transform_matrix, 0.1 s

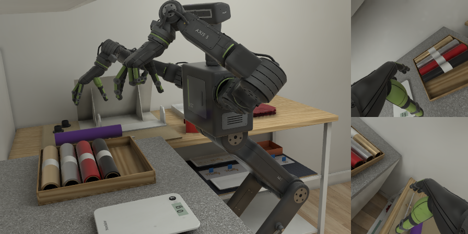R 461 -229 254, 0 0 -100, 100 0 0, 96, tips 15 -12 123, 21 106 124, 4 106 125, -13 107 122, -28 104 102. L 403 287 374, 0 0 -100, -100 0 0, 96, tips 15 12 123, 23 -106 124, 6 -106 125, -10 -40 70, -22 -38 62. Base. Camera 675 1234 579, -35 -89 -28, -92 38 -5
right matrix: -0.003 1.000 -0.001 0.461 1.000 0.003 -0.001 -0.229 -0.001 -0.001 -1.000 0.254; gripper: 0.096; thumb: 0.015 -0.012 0.123; index: 0.021 0.106 0.124; middle: 0.004 0.106 0.125; ring: -0.013 0.107 0.122; little: -0.028 0.104 0.102
left matrix: 0.001 -1.000 -0.003 0.403 -1.000 -0.001 -0.001 0.287 0.001 0.003 -1.000 0.374; gripper: 0.096; thumb: 0.015 0.012 0.123; index: 0.023 -0.106 0.124; middle: 0.006 -0.106 0.125; ring: -0.010 -0.040 0.070; little: -0.022 -0.038 0.062
base: 0.000 0.000 0.000

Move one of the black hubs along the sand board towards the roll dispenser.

right matrix: 0.032 0.999 0.007 0.464 0.999 -0.032 0.007 -0.237 0.007 0.007 -1.000 0.251; gripper: 0.084; thumb: 0.015 0.000 0.124; index: 0.021 0.094 0.125; middle: 0.004 0.094 0.125; ring: -0.013 0.095 0.122; little: -0.028 0.095 0.107
left matrix: 0.001 -1.000 -0.001 0.403 -1.000 -0.001 -0.001 0.287 0.001 0.001 -1.000 0.374; gripper: 0.083; thumb: 0.015 0.000 0.124; index: 0.023 -0.091 0.125; middle: 0.006 -0.094 0.125; ring: -0.010 -0.040 0.066; little: -0.021 -0.039 0.060
